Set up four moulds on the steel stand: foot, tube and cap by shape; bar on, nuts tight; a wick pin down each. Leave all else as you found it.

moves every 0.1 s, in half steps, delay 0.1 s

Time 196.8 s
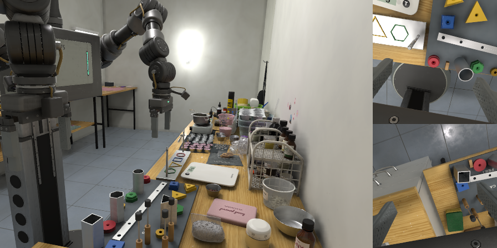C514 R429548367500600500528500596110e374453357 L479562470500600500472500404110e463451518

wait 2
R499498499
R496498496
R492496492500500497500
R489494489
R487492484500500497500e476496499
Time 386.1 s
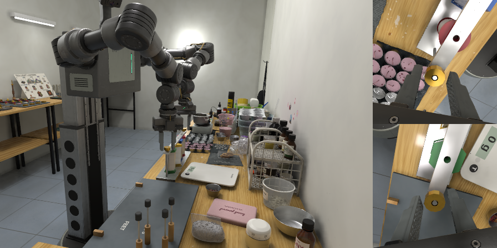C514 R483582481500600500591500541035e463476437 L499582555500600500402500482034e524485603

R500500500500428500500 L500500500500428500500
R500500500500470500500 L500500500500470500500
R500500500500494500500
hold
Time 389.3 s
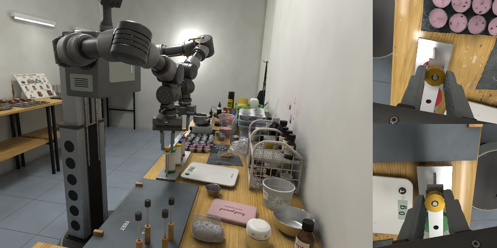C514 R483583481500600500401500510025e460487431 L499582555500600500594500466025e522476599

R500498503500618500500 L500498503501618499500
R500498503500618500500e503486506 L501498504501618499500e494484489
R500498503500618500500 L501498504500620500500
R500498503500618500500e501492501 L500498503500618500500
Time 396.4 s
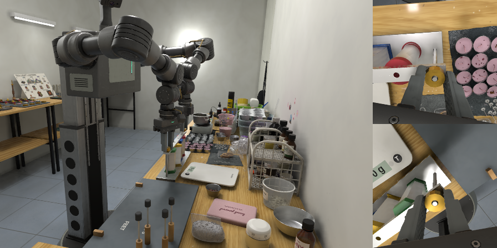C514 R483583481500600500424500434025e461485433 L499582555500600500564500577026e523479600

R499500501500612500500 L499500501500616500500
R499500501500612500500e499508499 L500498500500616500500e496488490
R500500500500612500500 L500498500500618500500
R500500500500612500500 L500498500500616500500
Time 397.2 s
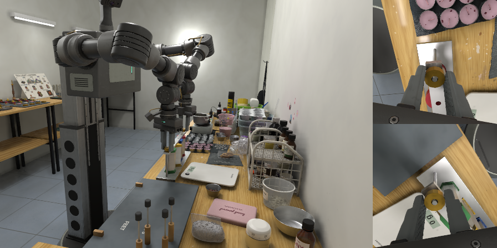C514 R483583481499600500432500574026e461488432 L499582556500600500574500433026e522474597

R499498501500548500500 L497498500500618500500
L499498501500594500500
L499500501500548500500
L499500501500516500500
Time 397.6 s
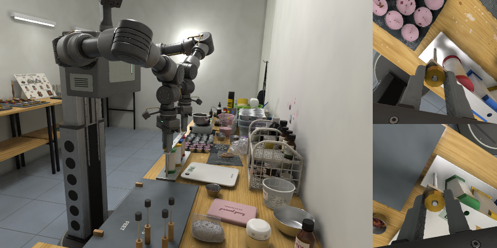C514 R483583481499600500449500586025e461487432 L499582555500600500522500403026e521473597

hold
hold
R499498501500530500500 L499500501500530500500
R499498501500554500500 L499500501500554500500
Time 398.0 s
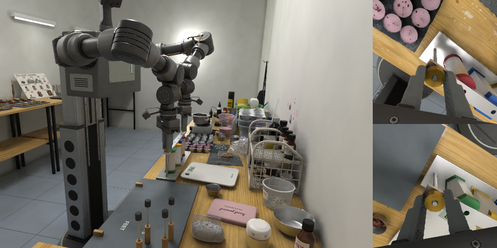C514 R483583481499600500450500587025e461487432 L499582555500600500520500402025e521473597

R499498501500546500500 L499500501500544500500
L499500501500518500500
hold
R501500501500502500500
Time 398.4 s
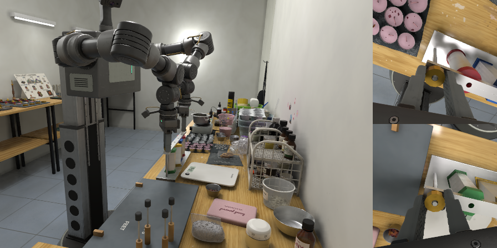C514 R483583481499600500473500596026e461488432 L499582555500600500496500400025e521473596

hold
hold
R500500500501500499510 L500500503500502500515
hold
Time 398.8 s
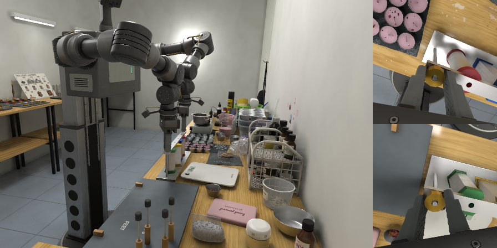C514 R483583481499600500474500596026e461488432 L499582555500600500496500400025e521473596

hold
hold
R499488501500498500500e501484504 L500488500500498500500
R499470501 L499468499500496500500
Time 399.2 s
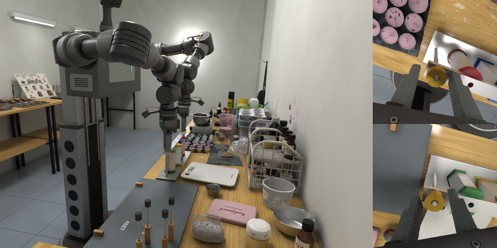C514 R483583481500600500473500596036e460488431 L499582556500600500495500400040e521473597

R501452484500496500500 L499440499500492500500
R504444453 L500412500500486500500e480422520
R507450422 L503396511500482500500e475412534
R508464401 L509396528500480500500e475414559
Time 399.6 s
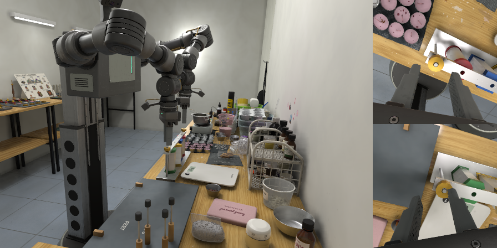C514 R484572473500600500471500596036e454479426 L499566556500600500504500400040e518458601

R508480393 L516406549500476500500
R510490391497502500500 L523418571500472500500
R511494393 L526426582501468501500
R511496390e455498469 L528430588501466501500
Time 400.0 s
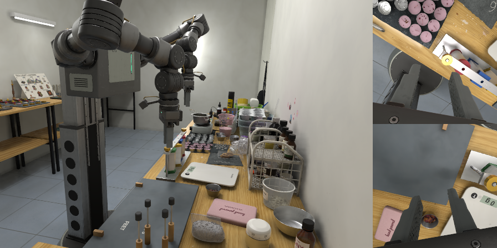C514 R486569451500600500472500596036e442478416 L503548569500600500523500403040e513446621

R511500390e460498475 L527434586501464501500
R511502390e465500479 L527438589500462500500
R510506388e472504483 L527440592500462500500
R511506390500502500500e479504487 L530442595500462500500
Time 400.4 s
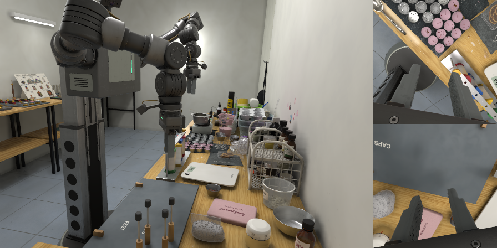C514 R488570431500600500472500596036e436478412 L508537585500600499545499411040e507441638

R513508391 L530446595501462501500
R511512390 L530452595501460501500e448498586
R511516390 L527464583503464500500e456500569
R510520391 L521482564503474500500e472508548
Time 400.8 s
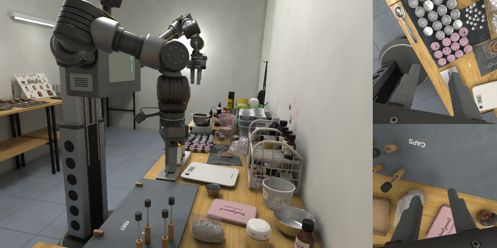C514 R491572406499600501473499596036e434480411 L514525606500600499569500428040e494440663

R510522405 L516496541503484500500e487510527
R508526429 Le494504511
R507520459
R501512482 L500500500
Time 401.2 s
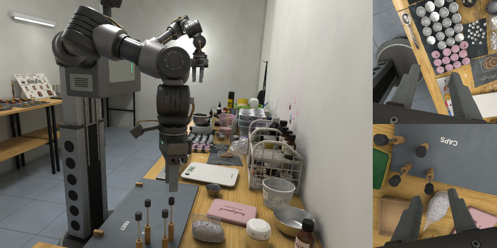C514 R492576391499600501473499596036e439485413 L516525611500600500574500433040e492441666

hold
hold
hold
hold
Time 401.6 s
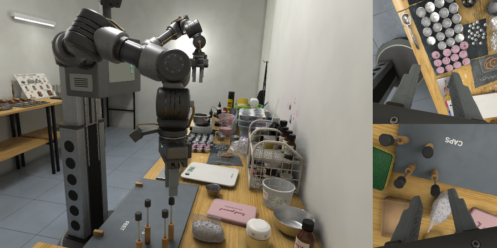C514 R492577390500600500473500596036e439485413 L516525611500600500574500433040e492441666

hold
hold
hold
L501500499
L501500499
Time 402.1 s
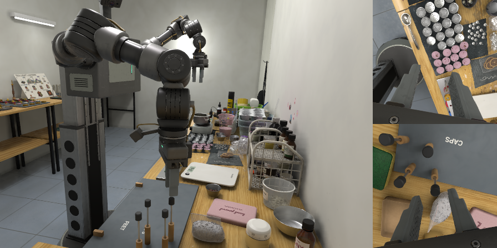C514 R492577390500600500473500596036e439485413 L516525611500600500574500433040e492441666

hold
hold
R501518501
R501536501
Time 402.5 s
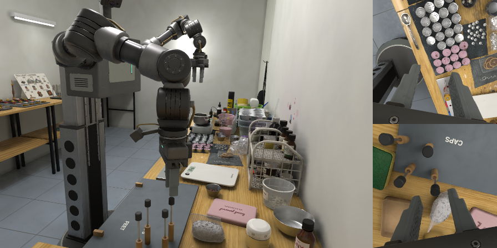C514 R492578390500600500473500596036e440486414 L516525611500600500574500433040e493441666

R501544501
R500536500e501532499
R500522500e500522497
hold
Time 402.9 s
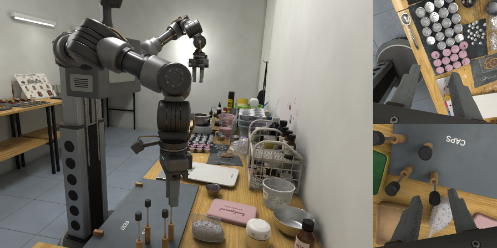C514 R492585390500600500473500596036e441492414 L516525610499600500574501433040e492442666

hold
hold
hold
R500500500500500500465 L500500500
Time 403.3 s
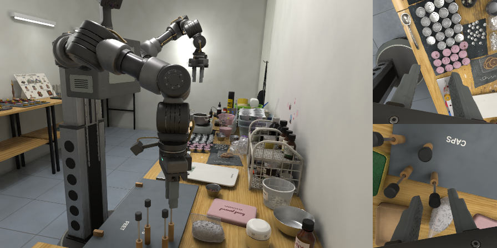C514 R492585390500600500473500596036e441491414 L516525611500600500574500433040e492441666

hold
R500500500
hold
hold
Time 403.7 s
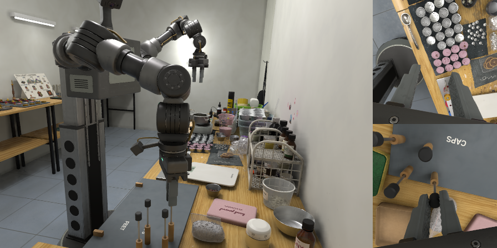C514 R492585390500600500473500596014e440491414 L516525611500600500574500433040e492441666

hold
R500488500
R500466500
R500436500
R497408500
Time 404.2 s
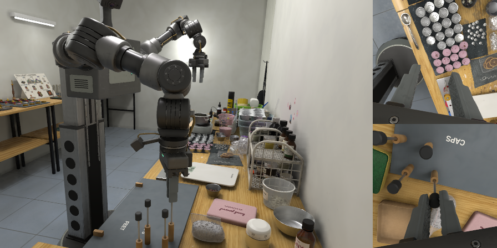C514 R493579390500600500473500596014e439488413 L516525610500600500574500433040e492441666

R497404520500498500500
R500418554500494500500
R503442585500490500500
R503460602500486500500e490462501
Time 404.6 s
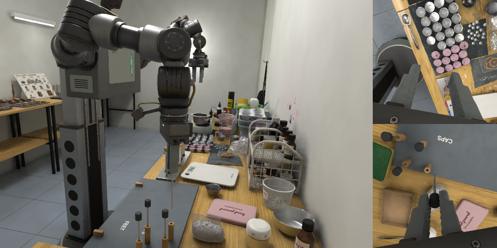C514 R493563397501600500471501596014e436479412 L516525611500600500574500433040e492441666

R504472609501486501500e497458508
R504478615501486501500e504462513
R502482615501486501500e516476516
R502486615503484500500e520484517
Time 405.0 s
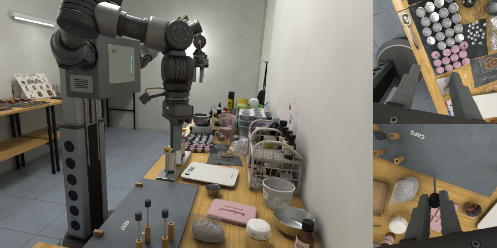C514 R493558419500600499461501592014e435472413 L516525611500600500574500433040e492441666

R504486615503484500500e527476524
R503488613501484501500e534466534
R504488615501484501500e541472538
R504490615501486501500e542480540
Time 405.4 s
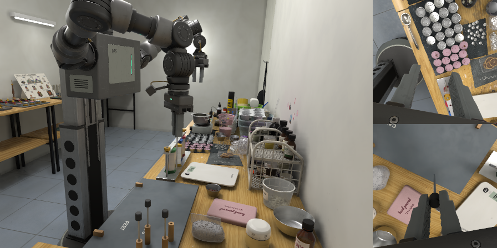C514 R494555442500600500451500587014e440466418 L516525610500600500574500433040e492441666

R503492613501486499500
R503492613501486499500
R503492613501484501500
R503494613501484501500
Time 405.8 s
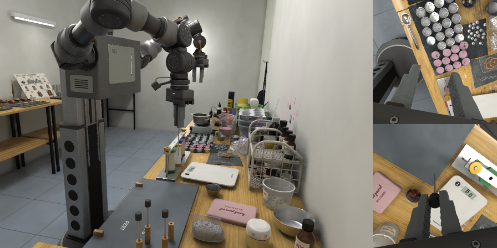C514 R494553468500600500442500581014e452463430 L516525610500600500574500433040e492441666

R504494615500484500500e554488565
R504494615500486500500e552486572
R504494615501486501500e551488576
R502496612501484501500e548494576
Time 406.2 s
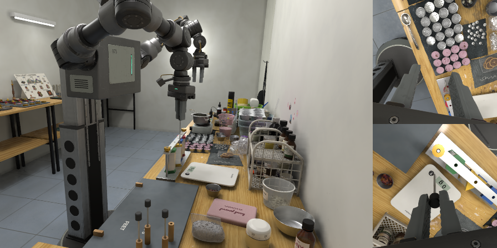C514 R495552491500600500434500575014e462460444 L516525611500600500574500433040e492441666

R502496612500484500500e547496583
R503498613500486500500e544498586
R504500615501486499500e540500590
R504500615501484499500e536500595
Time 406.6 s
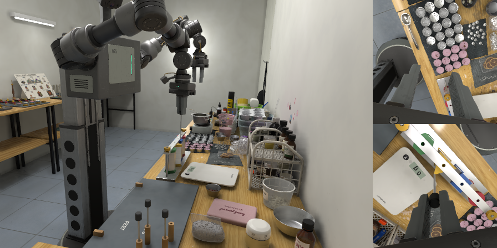C514 R496552513500600500426500567014e471460462 L516525611500600500574500433040e492441666

R502502615500484500500e531502599
R502506612501486501500e526506602
R502510600501488501500
R503512576501490499500
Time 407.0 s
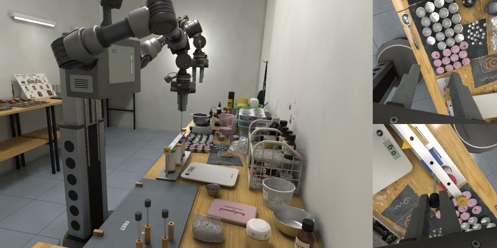C514 R496553536499600500420499560014e477461482 L516525611500600500574500433040e492441666

R501512547501492499500
R500508520
hold
hold
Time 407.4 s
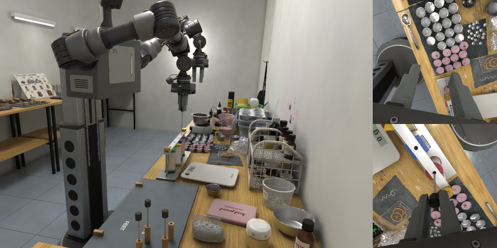C514 R496554542500600501418499557014e478463488 L516525611500600500574500433040e492441666

hold
R499502499
R499506499
R499508499
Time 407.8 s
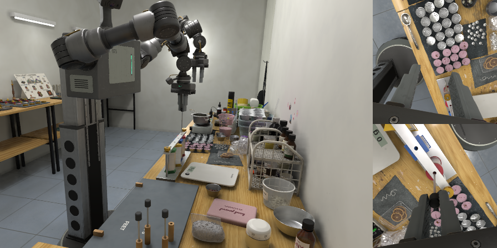C514 R496555542499600501418499557014e478463487 L516525611500600500574500433040e492441666

R499510499
R500514500
R500520500
R500528500
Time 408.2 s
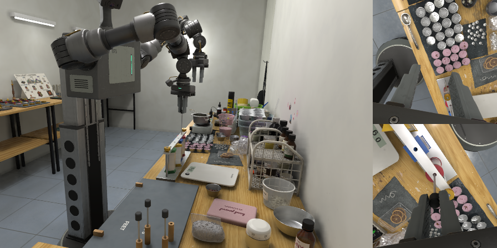C514 R496558542499600501418499557014e479465488 L516525611500600500574500433040e492441666

R500536500
R500544500
R500550500
R500552500
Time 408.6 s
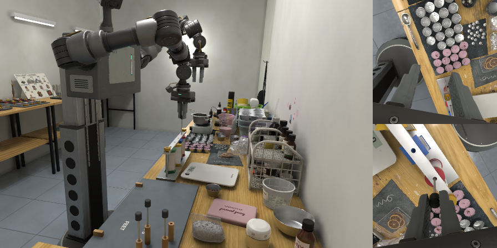C514 R496566542499600501418499557014e481471488 L516525611500600500574500433040e492441666

R500552500
R500548500e506528508
R499542499e504522507
R500534500e504522504
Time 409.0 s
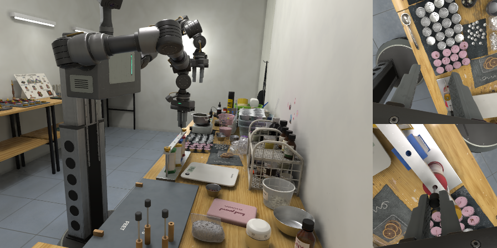C514 R496576542499600500418499557014e482478490 L516525611500600500574500433040e492441666

R500528500
R500524500
R500520500
R499516501
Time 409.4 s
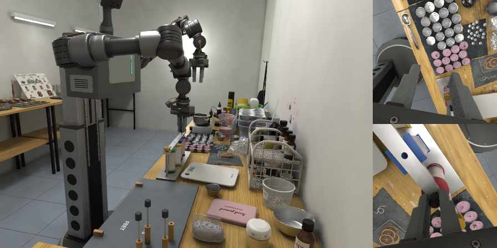C514 R496581542499600501418499557014e482481490 L516525611500600500574500433040e492441666

R497512500
hold
R500500500
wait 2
R500500500500500500515
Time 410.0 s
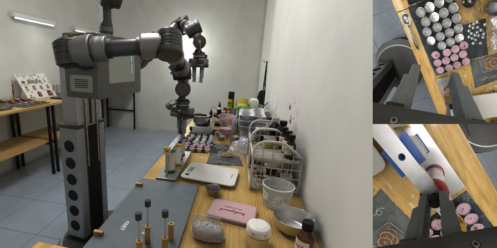C514 R496583542499600501418499557014e483483491 L516525611500600500574500433040e492441666

hold
hold
hold
R499488499
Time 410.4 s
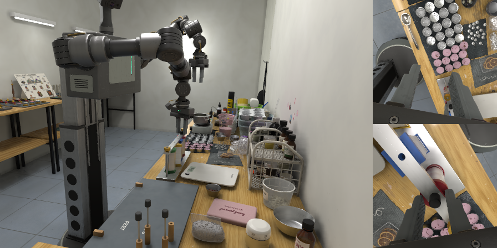C514 R496583542499600500418499557029e483483491 L516525611500600500574500433040e492441666

R499466499
R497450480
R493446445
R490456411
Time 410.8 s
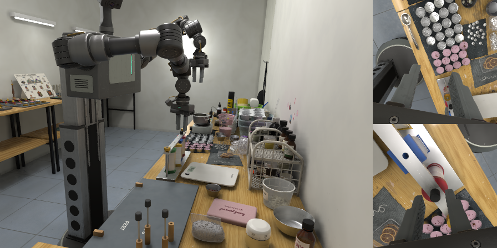C514 R496576540500600501418499557029e482477485 L516525611500600500574500433040e492441666

R487470391e476464400
R487482385
R486486384
R486492387
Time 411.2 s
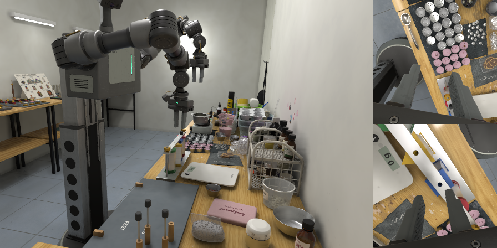C514 R494570518500600501418499557029e476471464 L516525610500600500574500433040e492441666

R484494385
R486496384e450488408
R486496384e446488412
R486498384e440492412
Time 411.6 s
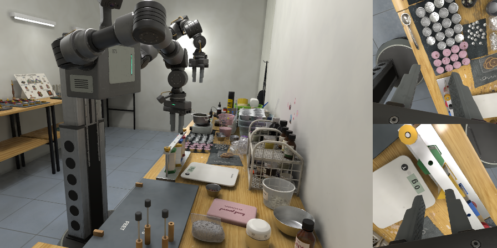C514 R491569495500600501418499557029e466470444 L516525611500600500574500433040e492441666

R486498384499502499500e438498418
R484500385e435500424
R484502385e435502429
R486502384e432504432
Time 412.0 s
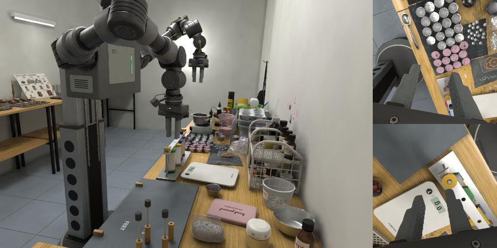C514 R488569475500600501418500557029e456469432 L516525611500600500574500433040e492442666

R487502385e435502444
R487504385e435510446
R487504385e436526448
R487504385e439528453
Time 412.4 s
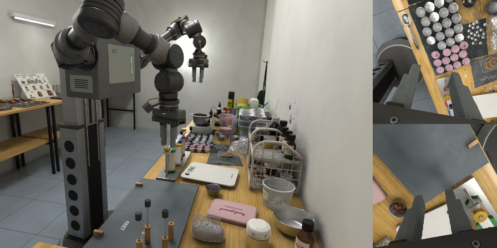C514 R486570451500600501418500557029e442470419 L516525611500600500574500433040e492441666

R486506384e442518462
R484508385e452512472
R486506387
R486508387e459524476
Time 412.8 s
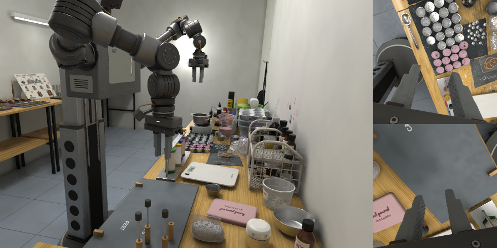C514 R483571428500600501418500557029e430475410 L516525610500600500574500433040e492441666

R486510384
R486514384
R486514384
R487518400e499524496
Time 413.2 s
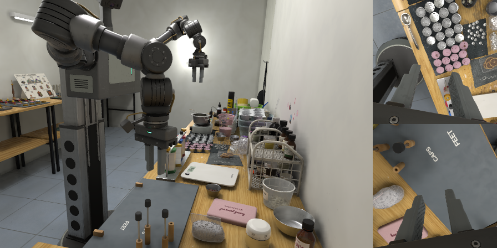C514 R480573404500600501418500557029e424479406 L516525611500600500574500433040e492441666

R490520422e503528497
R494516452
R500508480
R501502496
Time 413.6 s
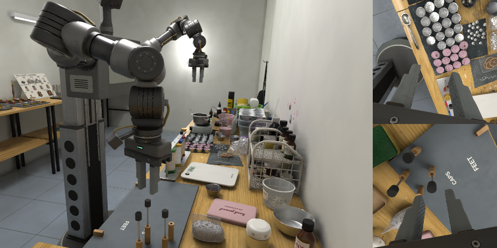C514 R478577387500600501418500557029e424484406 L516525610500600500574500433040e492441666

hold
hold
hold
hold
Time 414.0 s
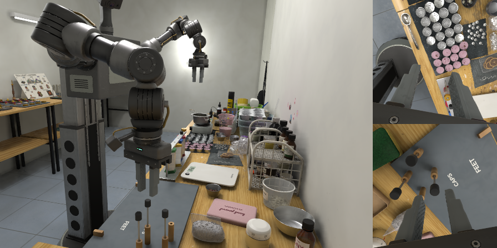C514 R478577387500600500418500557029e424484406 L516525611500600500574500433040e492441666

R500518500
R501536501499498501500
R501544501
R501536501e501532496
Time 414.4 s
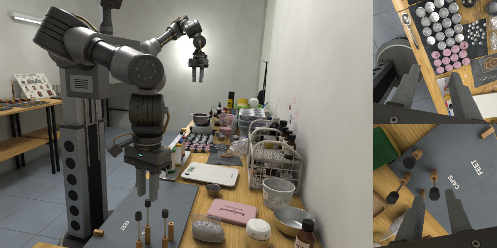C514 R478582387499600500417500556029e426487406 L516525611500600500574500433040e492441666

R499522499
hold
hold
hold
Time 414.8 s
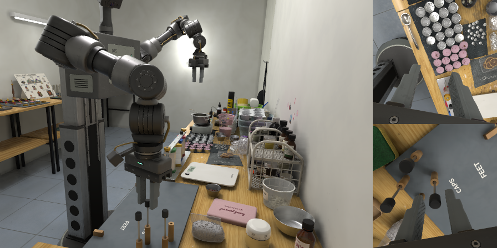C514 R478585387499600500418500557029e426490406 L516525610500600500574500433040e492441666

hold
hold
R500500500499500499471
hold
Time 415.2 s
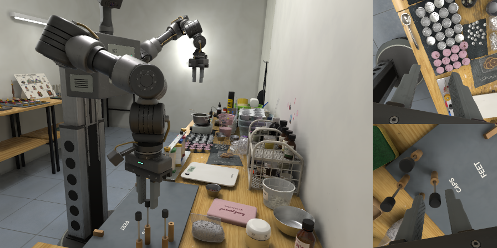C514 R478585387500600499418500557028e425490406 L516525611500600500574500433040e492441666

hold
hold
R500496500
R500476500
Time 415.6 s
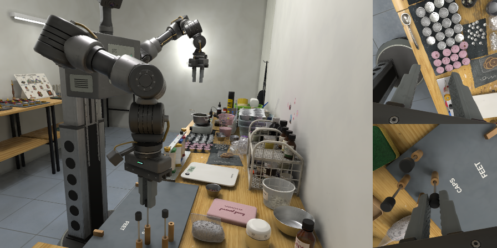C514 R478585387500600499418501557014e425490406 L516525611500600500574500433040e492441666

R499452501
R499420501
R499402507
R504406535
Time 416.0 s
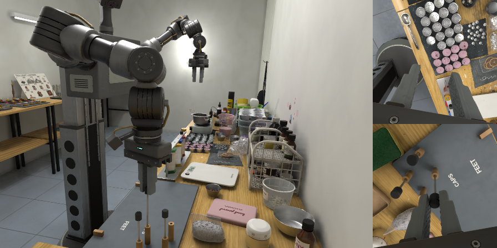C514 R478571388501600499418501557014e422483405 L516525610500600500574500433040e492441666

R507426569501500501500e492448506
R511446596e499448510
R511462607e507454513
R511470613e514462514
